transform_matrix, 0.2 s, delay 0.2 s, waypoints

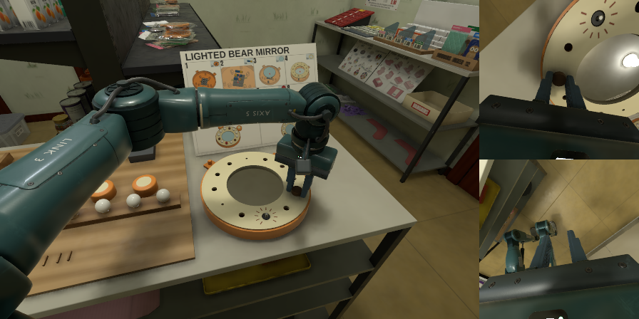R 316 -316 157, 0 0 -100, -6 -100 0, 30. L 507 9 53, -1 0 -100, 25 97 0, 24. Base. Head 17 39. Camera 111 25 442, 74 23 -63, 30 -96 0
right matrix: 0.998 -0.065 -0.004 0.316 -0.065 -0.998 -0.003 -0.316 -0.004 0.003 -1.000 0.157; gripper: 0.030
left matrix: -0.967 0.254 -0.006 0.507 0.254 0.967 0.005 0.009 0.007 0.003 -1.000 0.053; gripper: 0.024
base: 0.000 0.000 0.000
head: 0.301 0.682

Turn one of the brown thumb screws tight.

right matrix: 0.998 -0.060 0.010 0.316 -0.060 -0.998 -0.003 -0.316 0.010 0.003 -1.000 0.157
left matrix: -0.330 0.944 -0.009 0.507 0.944 0.330 -0.003 0.010 0.000 -0.010 -1.000 0.054; gripper: 0.019
head: 0.285 0.682
